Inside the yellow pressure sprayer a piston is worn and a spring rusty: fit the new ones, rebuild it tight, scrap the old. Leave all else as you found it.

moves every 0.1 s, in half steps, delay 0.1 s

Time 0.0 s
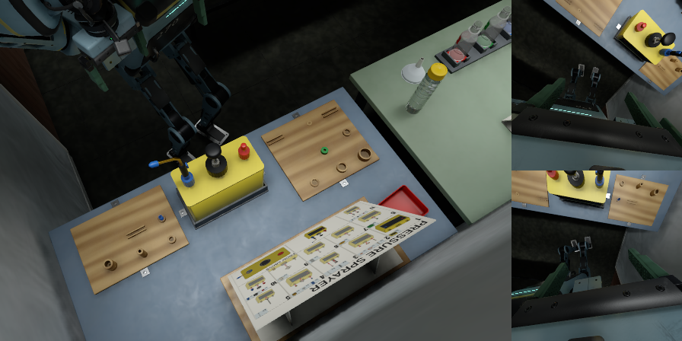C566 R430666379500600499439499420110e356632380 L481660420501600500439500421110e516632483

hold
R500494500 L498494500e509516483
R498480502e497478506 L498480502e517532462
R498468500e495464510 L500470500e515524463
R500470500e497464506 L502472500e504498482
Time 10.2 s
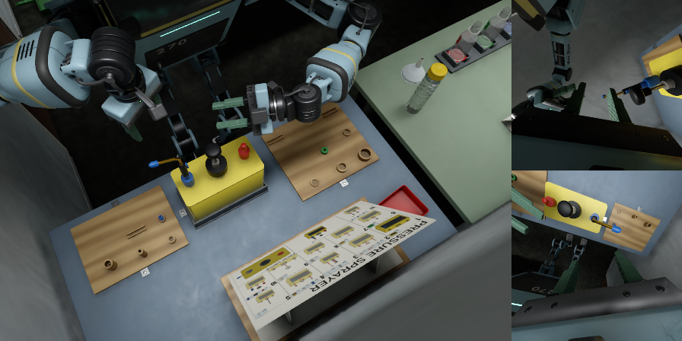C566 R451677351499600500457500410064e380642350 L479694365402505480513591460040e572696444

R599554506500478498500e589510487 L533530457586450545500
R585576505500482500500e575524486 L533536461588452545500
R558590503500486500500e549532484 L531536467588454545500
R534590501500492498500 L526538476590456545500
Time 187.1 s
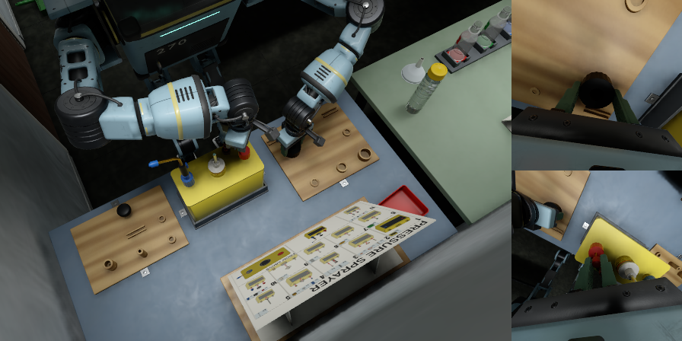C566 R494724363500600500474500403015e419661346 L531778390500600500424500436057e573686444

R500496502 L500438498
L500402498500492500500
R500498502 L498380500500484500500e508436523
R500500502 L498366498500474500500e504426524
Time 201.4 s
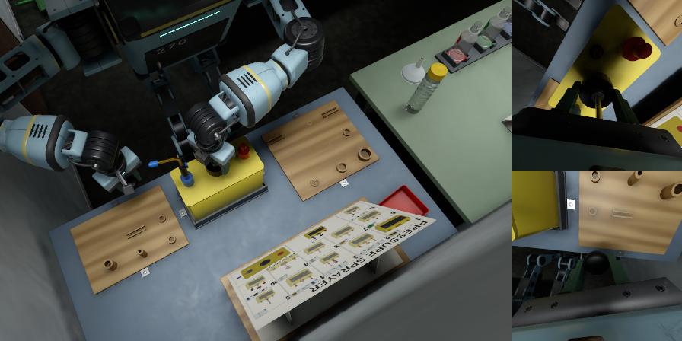C566 R415747343501600500435500424040e339679357 L475732354500600500582500443057e530677408

L500504502502406500500
L500502500500386500500
L500500500500384500500e500494500
L500500500500384500500
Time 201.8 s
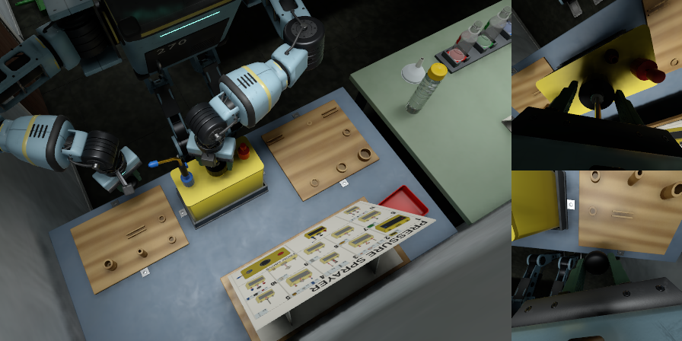C566 R415747343501600500435500424040e339679357 L475733354500600500600500505067e530676408

L500500500500386500500e498486500
L500500500500384500500
L500500500502384500500
L500500500502384500500e498494500
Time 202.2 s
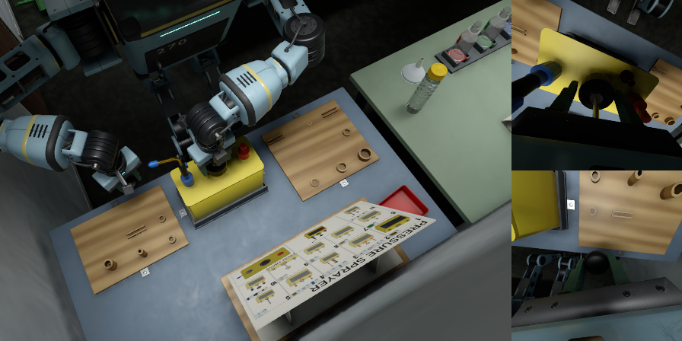C566 R415747343501600500435500424040e339679357 L475733354500600500562500579067e530674408

L500500500500382498500
L500500500500378498500e496486500
L500500500502378500500
L500498498500378500500e496486500
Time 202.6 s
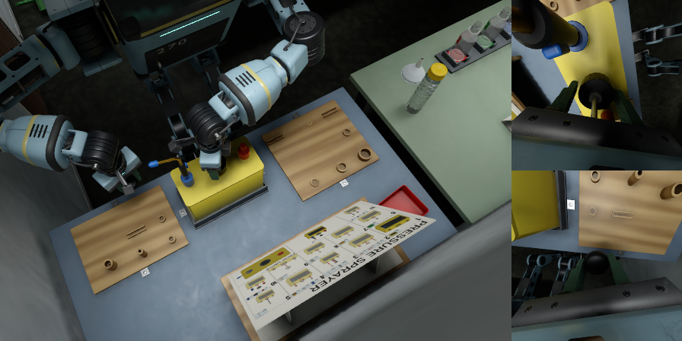C566 R415747343501600500435500424040e339679357 L475733354500600500478500598067e530671408

L500502500500380500500
L500500500500378500500e498484502
L500498500502378500500
L500498500502380500500e494484500
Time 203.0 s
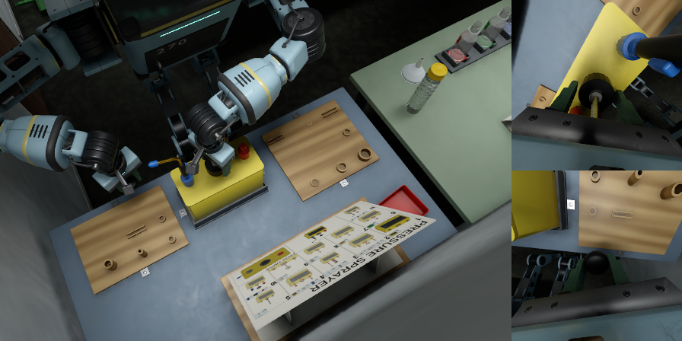C566 R415747343501600500435500424040e339679357 L475733354500600500410500544067e529669408

L500500500500378500500
L500500500500380500500e496482500
L500500500500378500500
L500500500500380500500e492478503
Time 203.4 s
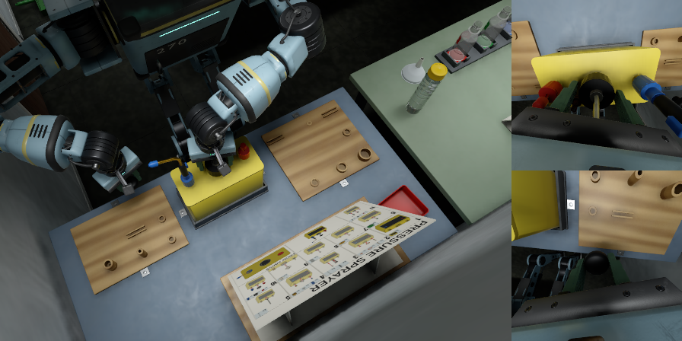C566 R415747343501600500435500424040e339678357 L475732354500600500410500457067e528665409

L498502500502380500483
L500498500502410500500
L500498500500458500500
hold
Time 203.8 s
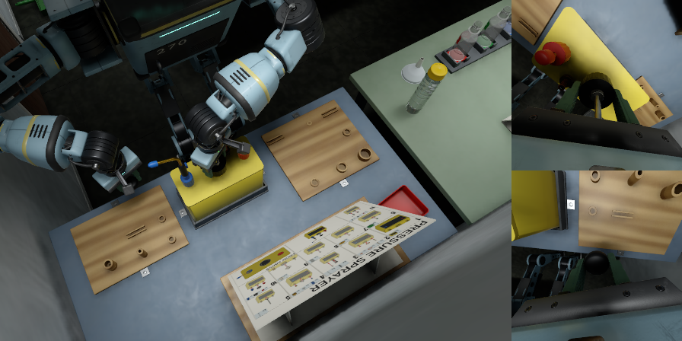C566 R415747343501600500435500424040e339679357 L475733354500600501461500408057e527663409

hold
L500498500500532500500
L500500500500580500490e506512500
L500500500498610500500
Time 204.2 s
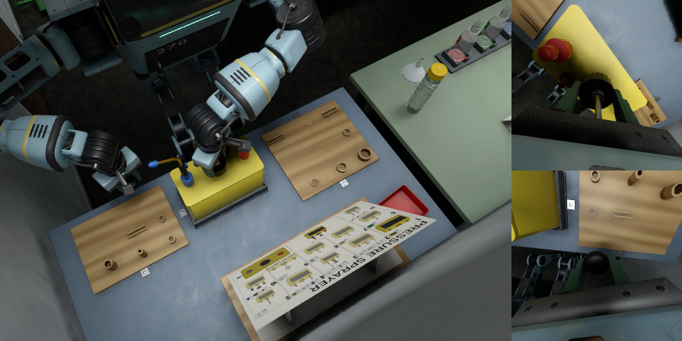C566 R415747343501600500435500424040e339679357 L475733354500600501447500415057e528664409

L500500500498620500500e506514500
L500500500498622500500
L500500500498622502500e508516499
L500500500500620502500
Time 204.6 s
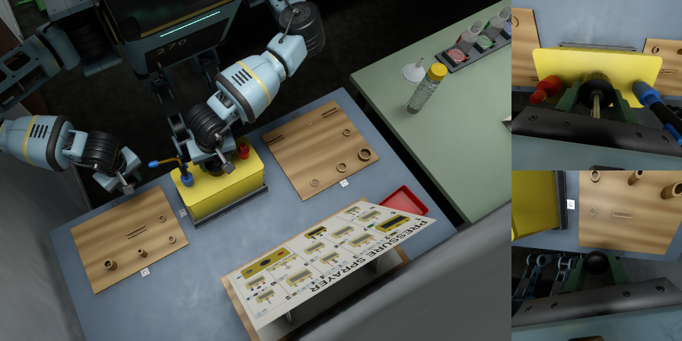C566 R415747343501600500435500424040e339679357 L475733354501600500401501487057e529667408

L500500500500620502500e504510500
L498500500500620502500
L498500500500622502500
L498500500500622502500e504512500
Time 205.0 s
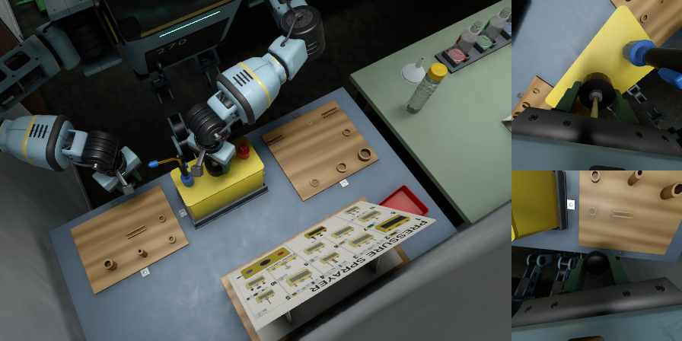C566 R415747343501600500435500424040e339679357 L475733354501600500427501569057e529671408

L498500500500622502500
L498500500500622502500
L500500500502620502500e502510500
L498500500502622502500
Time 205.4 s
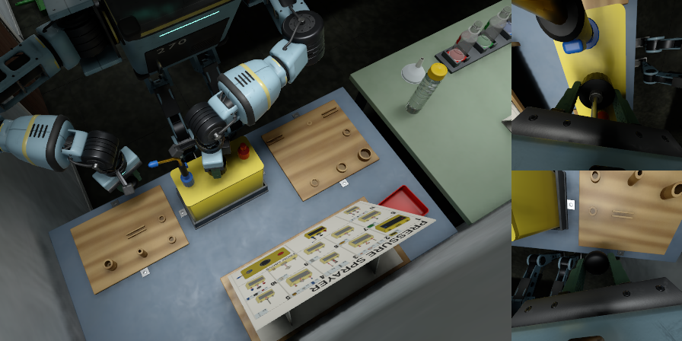C566 R415747343501600500435500424040e339679357 L475733354501600499509501600057e530673408

L498500500502618502500
L498500502502616502500e502510500
L500500502500616502500
L500500500500616500500e500502500
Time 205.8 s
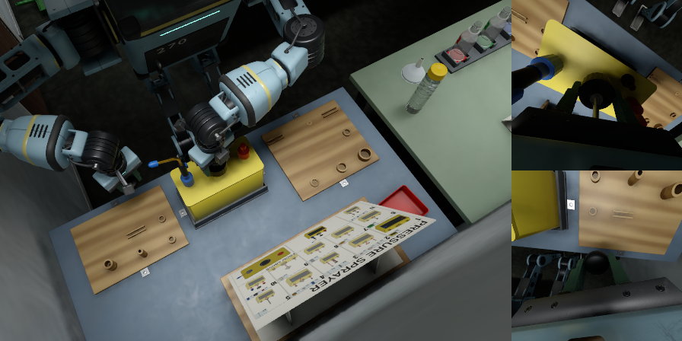C566 R415747343501600500435500424040e339679357 L475733354500600500582500558057e531675408

L500500500500614500500
L500500500500614500500
L500500502500616500500e500508498
L500500502500602502500
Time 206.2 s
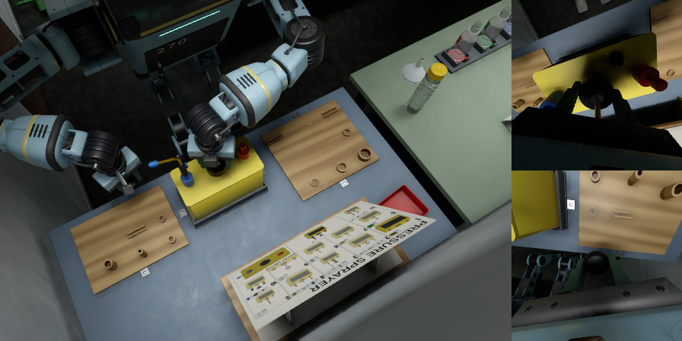C566 R415747343501600500435500424040e339679357 L475733354500600500597500477057e530676408

L500500502500560500500
hold
hold
L500500500500452500510e500496500
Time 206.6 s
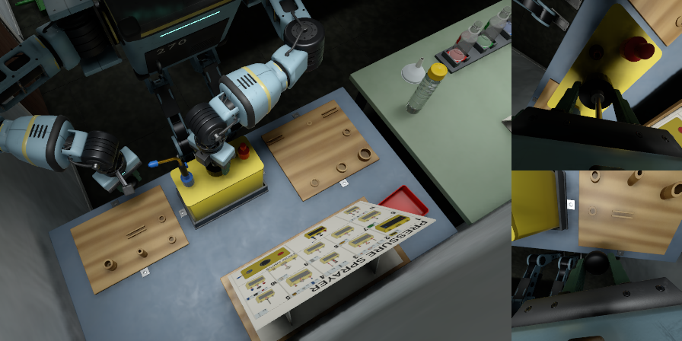C566 R415747343501600500435500424040e339679357 L475733354500600500582500443057e530677408

L500500500500404500500
L500500500500386500500e498488500
L500500500500384500500
L500500500500384500500
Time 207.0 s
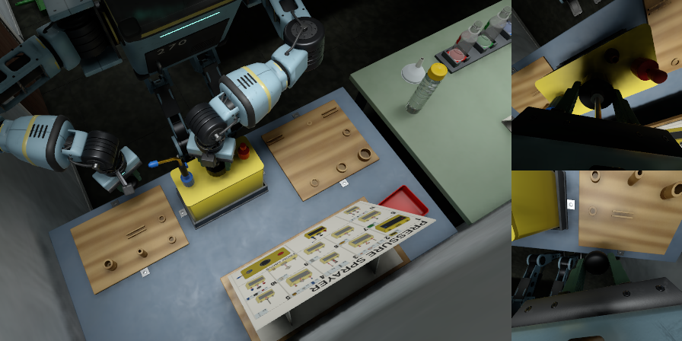C566 R415747343501600500435500424040e339679357 L475733354500600500600500505057e530675408

L500500500502386500500e500492502
L500500500502384500500
L500498500500384500500
L500500500500384498500e498492500
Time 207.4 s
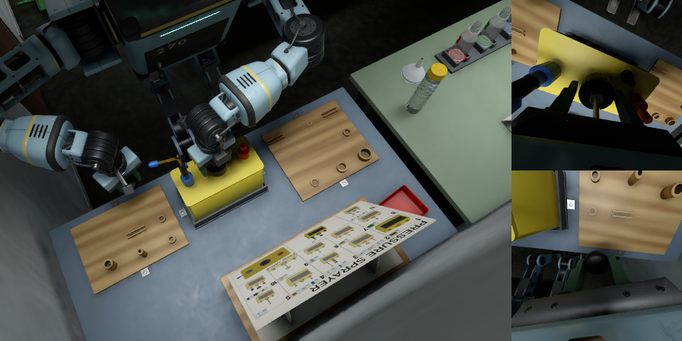C566 R415747343501600500435500424040e339679357 L475733354500600500562500579067e530674408

L500500500500384498500
L500500500502384500500e496486500
L500500500500382500500
L500498500500380500500
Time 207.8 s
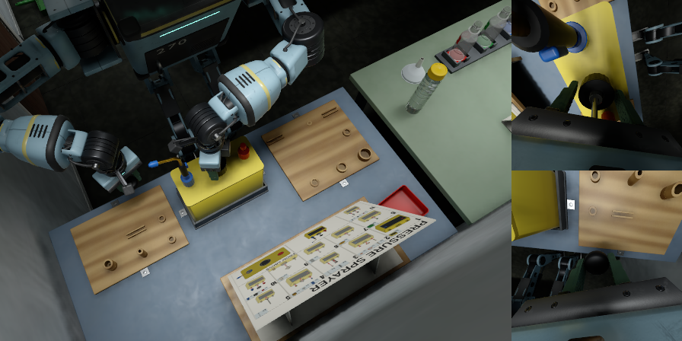C566 R415747343501600500435500424040e339679357 L475733354500600500481500598067e530671408

L500502502502378500500e498492500
L500500500502380500500
L500500500500380500500e496484500
L500498500500380500500
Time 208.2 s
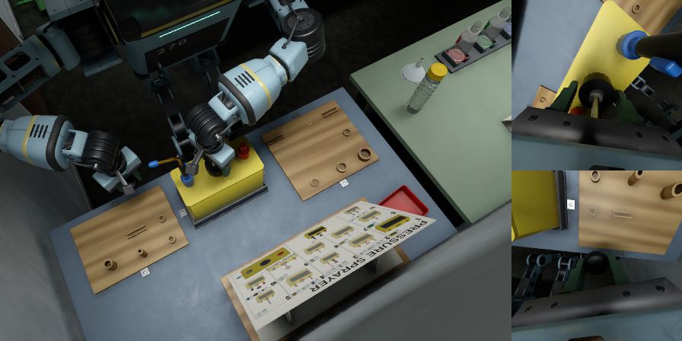C566 R415747343501600500435500424040e339679357 L475733354500600500411500546067e529669408

L500500500500378500500e496486500
L500500500500378500500
L500498500502378500500e494482500
L500500500502380500500
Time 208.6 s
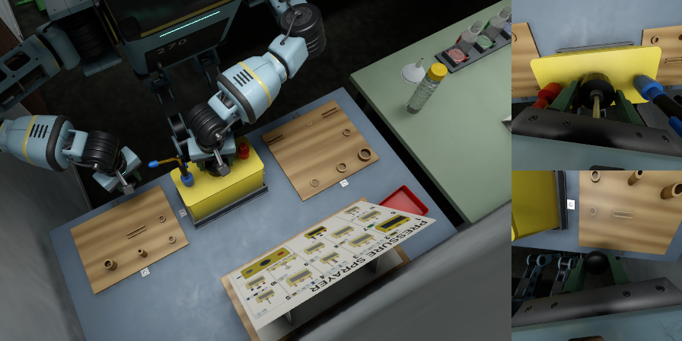C566 R415747343501600500435500424040e339679357 L475733354500600500409500459067e529666409

L500500498500380500500e490480501
L500502500500406500483
L500498500500454500500
hold
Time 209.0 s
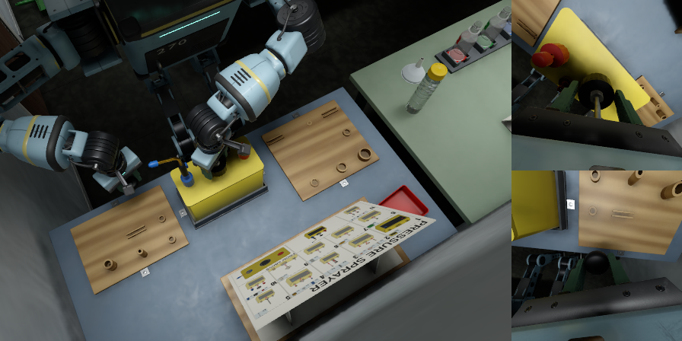C566 R415747343501600500435500424040e339679357 L475733354500600500461500408057e527663409

hold
L500498500500526500500
L500498500500574500500e504508500
L500498500500608500490
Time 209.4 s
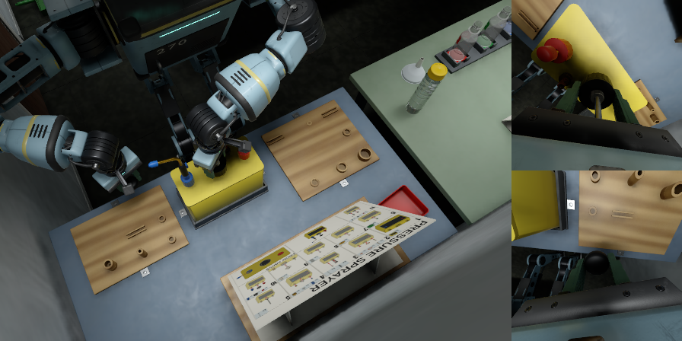C566 R415747343501600500435500424040e339679357 L475733354500600500450500414057e528664409

L500498500500620500500
L498498500500622500500e502512498
L498498500500622500500
L498498500498620502500
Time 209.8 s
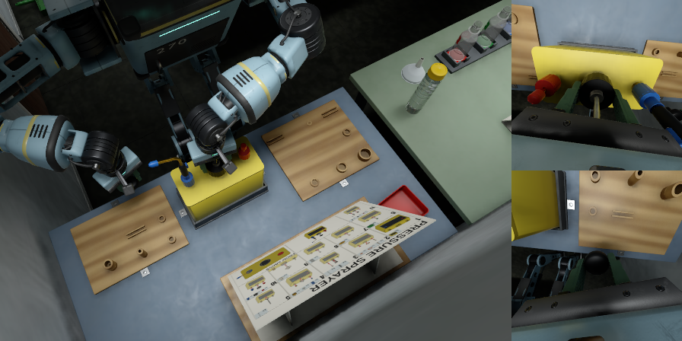C566 R415747343501600500435500424040e339679357 L475733354500600500401500484056e529668408

L498500500498622502500e504514498
L498500500500622502500
L498498500500622502500e504512500
L498500500500622502500
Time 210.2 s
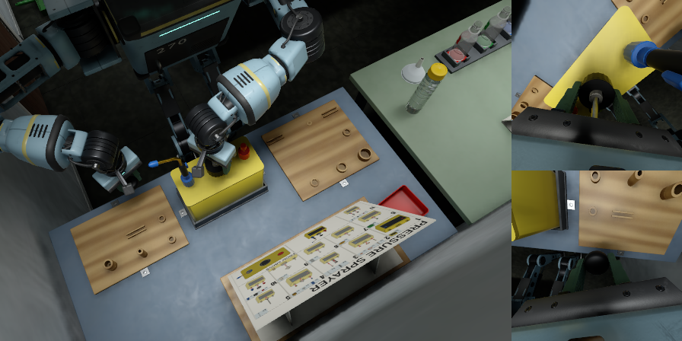C566 R415747343501600500435500424040e339679357 L475733354501600500426500567056e529671408

L498500500500622502500e504512500
L498500500500620502500
L500500500500618502500e502506500
L500500500500616502500
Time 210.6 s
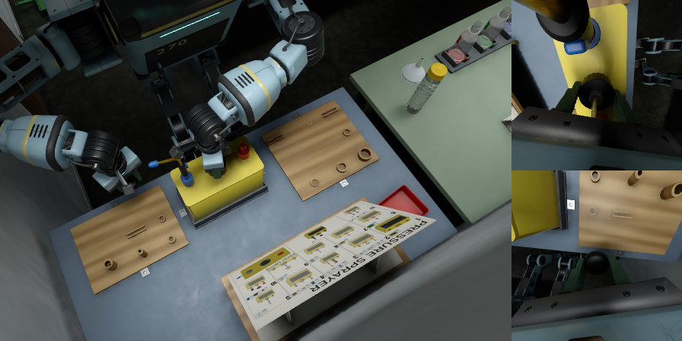C566 R415747343501600500435500424040e339679357 L475734354501600500506500600056e530673408

L500500500502616502500
L498500500502614502500e502512500
L498500502500616502500
L500500500500616502500e502506500
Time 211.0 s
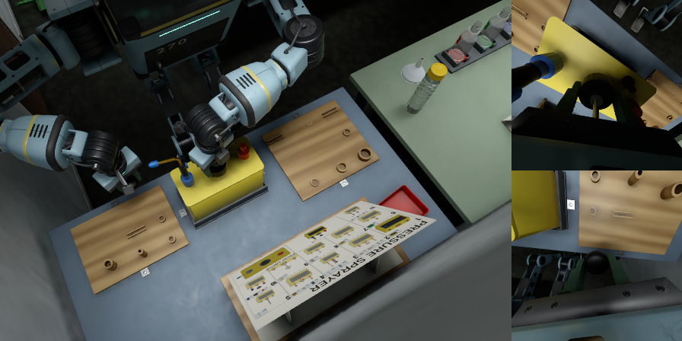C566 R415747343501600500435500424040e339679357 L475734354500600500579500561056e530676408

L500500500500616500500
L500500500500614500500e500506500
L500500500500616502500
L500500500500608502500e500500500
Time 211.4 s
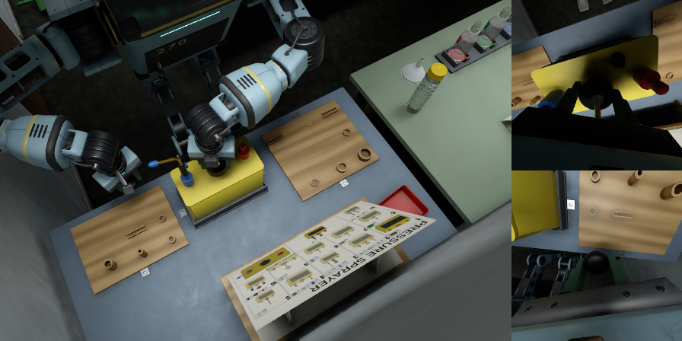C566 R415747343501600500435500424040e339679357 L475734354500600500598500480056e530677408

L498500500500568502500
hold
hold
hold
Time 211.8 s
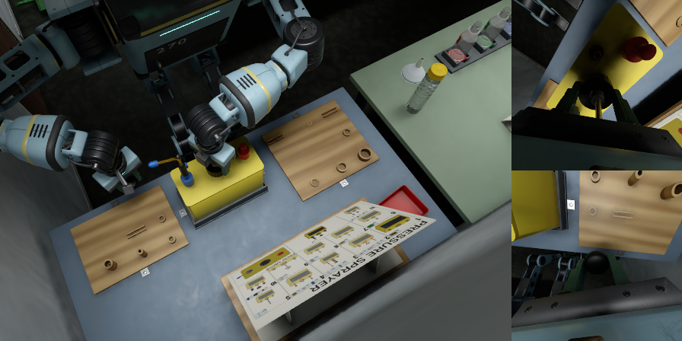C566 R415747343501600500435500424040e339679357 L475734354500600500582500443056e530676408

L500498500500454502510
L500498500500406500500
L500498500502386500500e500498500
L500500500500384502500
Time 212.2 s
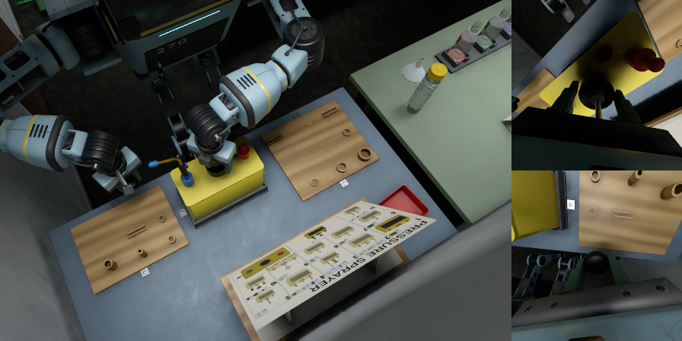C566 R415747343501600500435500424040e339679357 L475733354501600500599499483066e530676408

L500500500500384500500e502494502
L500500500500384500500
L500502500502384500500e496486500
L500502500502386500500
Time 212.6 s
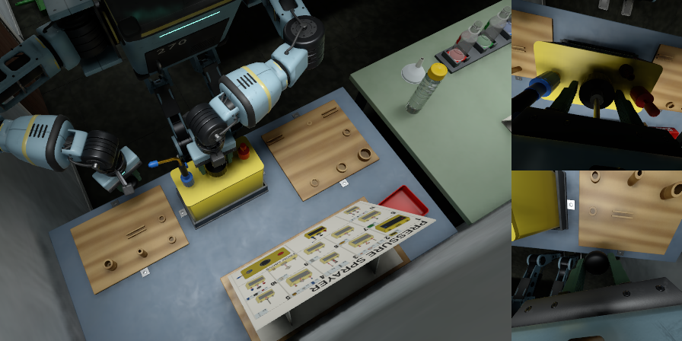C566 R415747343501600500435500424040e339679357 L475734354500600500577500563066e530675408

L500498500500384498500
L500502502500384498500e500494500
L500498500500384500500
L500498500500382500500e498490500
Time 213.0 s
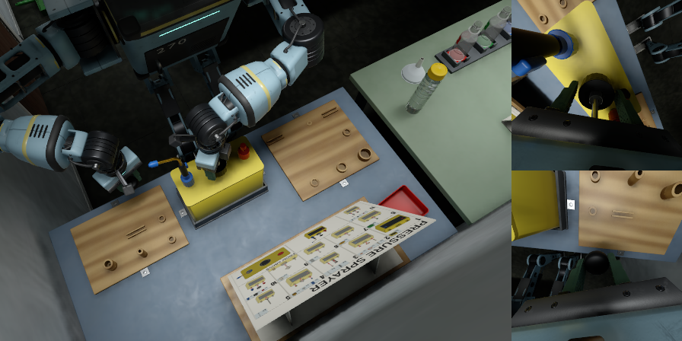C566 R415747343501600500435500424040e339679357 L475734354500600500502500600066e530673408

L500498500500380500500
L500500500502380500500e496488500
L500502500502380500500
L500500498500380500500e496486500
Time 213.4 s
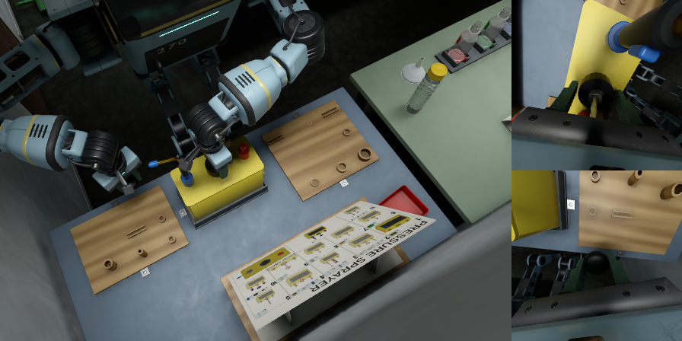C566 R415747343501600500435500424040e339679357 L475734354500600500424500565066e529671408

L500500500500378500500
L500498500500378500500e498484502
L500500500500378500500
L500500500502380500500e494482500
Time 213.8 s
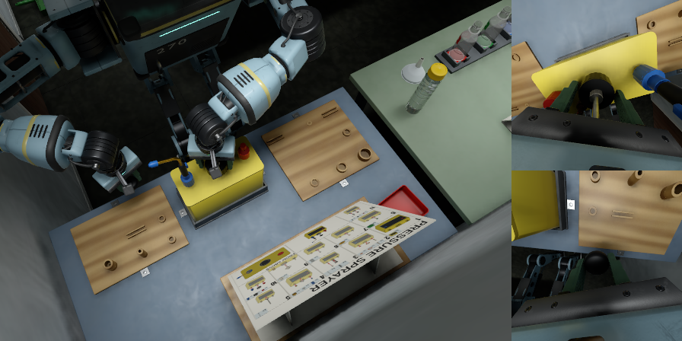C566 R415747343501600500435500424040e339679357 L475734354500600500402500480066e529668408

L498498500502380500500
L500500500500378500500e494480502
L500502500500404500478
L502498500500454500500
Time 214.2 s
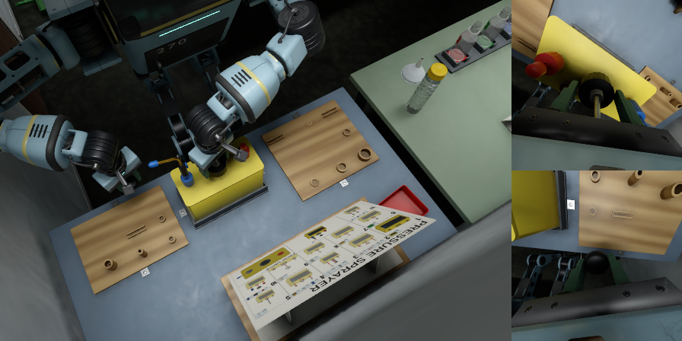C566 R415747343501600500435501424040e339678357 L475734354500600500452500412066e528664409

L500500500
hold
L500500500500528500500
L500500500500574500500e504506502
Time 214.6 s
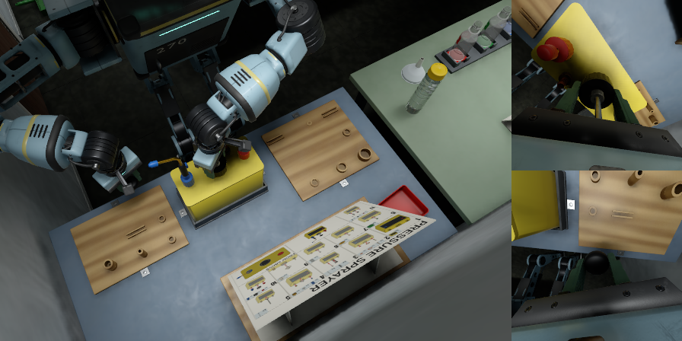C566 R415747343501600500435500424040e339679357 L475734354500600500460500408057e528665409

L500500500500608500500
L500500500500620500500
L500500500500622502500e506514500
L500500500500622502500
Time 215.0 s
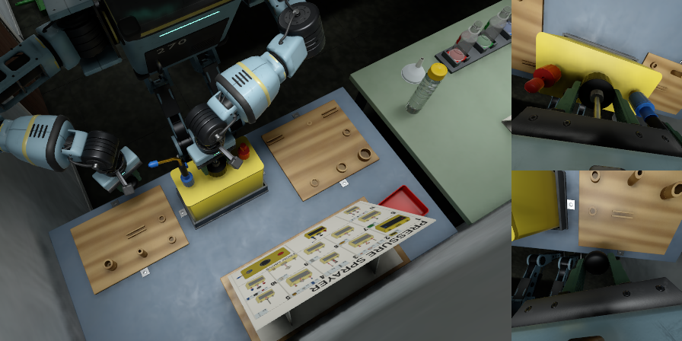C566 R415747343501600500435500424040e339679357 L475734354500600500407500462057e528668408

L500500500500622502500
L498500500500622502500e504512500
L498500500500620502500
L498502500500620502500
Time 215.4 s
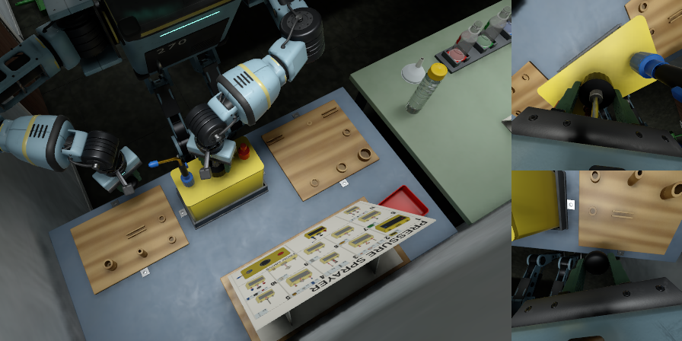C566 R415747343501600500435500424040e339679357 L475734354501600500413501549057e529670408

L498502500500622502500e506512501
L498502500500622504500
L498502500500620502500
L498502500502616502500e502512500
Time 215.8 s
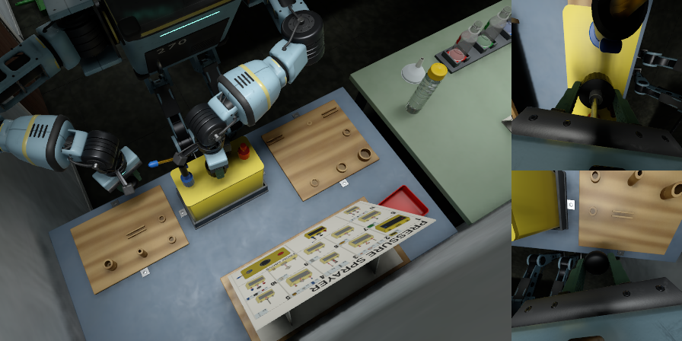C566 R415747343501600500435500424040e339679357 L475734354501600499484501599057e530673408

L498502500502616502500
L498502502502616502500e502510500
L498502502502616502500
L498502502502616502500e500506500
